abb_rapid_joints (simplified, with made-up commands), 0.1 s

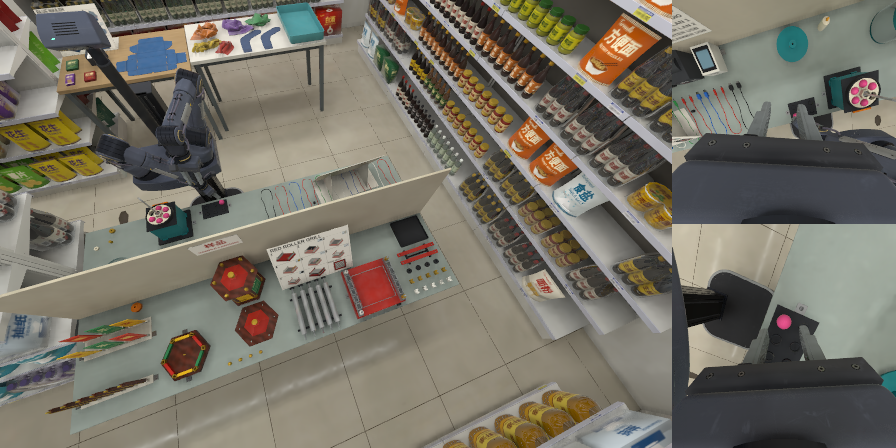R joints -42 63 10 103 -26 28 -45, 280 167 117, -10 18 -98, 88 47 0, 44. L joints -15 11 1 83 -19 80 -3, 464 197 482, 19 -7 -98, -34 -94 0, 37. Torso joints 582. Base. Camera 1259 524 1399, -40 18 -90, 34 94 5
T_ROB_R: MoveAbsJ [-42.4,63.4,10.5,102.7,-25.6,27.6,-44.8], v10, fine, tool0;
T_ROB_R: g_MoveTo 44.2;
T_ROB_L: MoveAbsJ [-15.5,10.6,0.9,83.0,-18.8,80.3,-3.4], v10, fine, tool0;
T_ROB_L: g_MoveTo 37.2;
Set_torso [581.8];
Set_base [0.0,0.0,0.0];

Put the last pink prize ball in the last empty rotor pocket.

T_ROB_R: MoveAbsJ [-42.6,67.6,8.6,102.0,-26.9,23.5,-44.4], v300, fine, tool0;
T_ROB_L: MoveAbsJ [-15.5,10.6,0.9,83.1,-18.8,80.3,-3.4], v10, fine, tool0;
